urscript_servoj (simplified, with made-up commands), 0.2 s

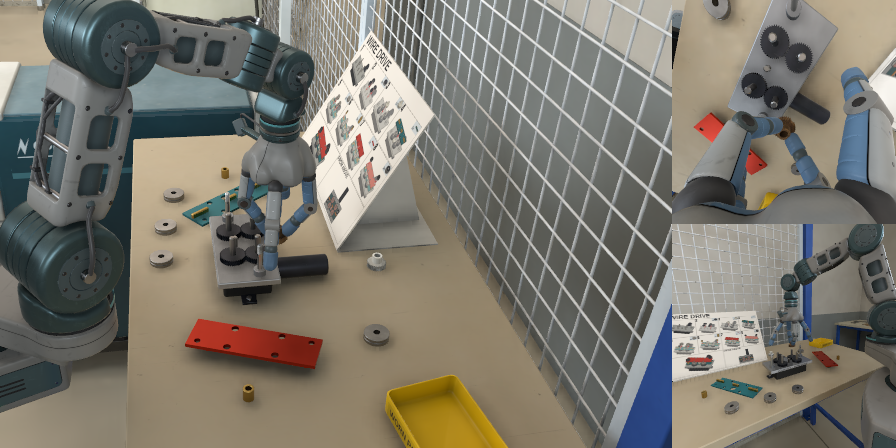R joints 52 -66 12 107 0 62 49, 507 -44 124, -1 0 -100, 82 -57 -1, 12, tips 0 -16 157, 101 0 154, 0 15 157, -98 0 156. Torso joints 578. Base. Camera 24 -908 773, 48 69 -54, 84 -54 6
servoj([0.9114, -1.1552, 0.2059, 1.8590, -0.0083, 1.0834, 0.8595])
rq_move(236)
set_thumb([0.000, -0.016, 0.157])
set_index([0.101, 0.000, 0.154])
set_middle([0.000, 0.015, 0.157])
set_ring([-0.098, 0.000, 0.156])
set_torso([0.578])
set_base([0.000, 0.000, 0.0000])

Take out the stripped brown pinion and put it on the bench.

servoj([0.9453, -1.0659, 0.3008, 1.7985, 0.0097, 1.0460, 0.6596])
rq_move(255)
set_thumb([0.000, -0.008, 0.154])
set_index([0.098, 0.000, 0.156])
set_middle([0.000, 0.003, 0.151])
set_base([0.000, 0.000, 0.0001])
